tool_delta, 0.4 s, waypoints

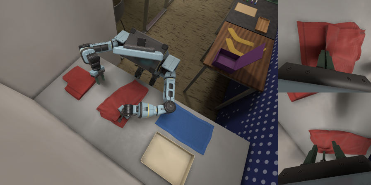R -280 907 525, 9 93 -35, 53 26 81, 48. L -111 1076 296, -32 94 11, -68 -31 67, 3. Base. Camera 1907, 3 90 43, 100 -4 0

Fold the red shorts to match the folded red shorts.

R500500500 L497474488492502496502
